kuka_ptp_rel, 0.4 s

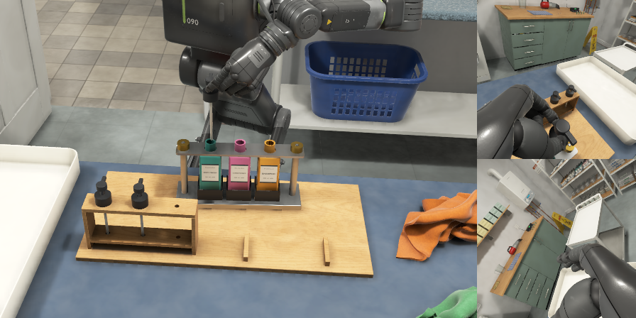R joints 118 50 -67 118 -128 93 -25, 498 -187 536, 83 53 -18, 50 -85 -17, 96, tips 15 -12 123, 21 106 124, 4 106 125, -13 107 122, -28 104 102. L joints 130 68 -113 107 109 -44 55, 497 219 315, 3 -69 -72, -100 -6 2, 2, tips 15 -35 124, 16 -59 125, 7 -45 62, -10 -43 56, -22 -42 51. Torso joints 295. Base. Camera 1506 694 933, -75 -31 -59, -40 92 3

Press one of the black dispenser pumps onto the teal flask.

L: PTP_REL {A1 -6.12, A2 2.16, A3 -1.71, A4 2.82, A5 -4.15, A6 6.84, A7 0.24}
L: GRIP(0.0)
